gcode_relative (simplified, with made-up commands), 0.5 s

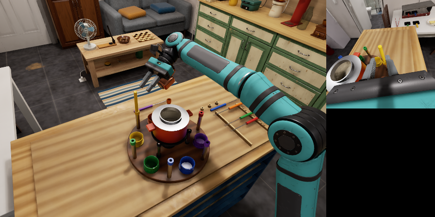R 791 165 241, -21 83 -51, 97 25 0, 29. Camera 223 486 726, 59 -43 -68, -57 -82 3

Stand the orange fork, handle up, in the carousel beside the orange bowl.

G91 G1 X-33.4 Y-104.8 Z-33.9 A-11.7 B-2.7 C-4.2 S28.7
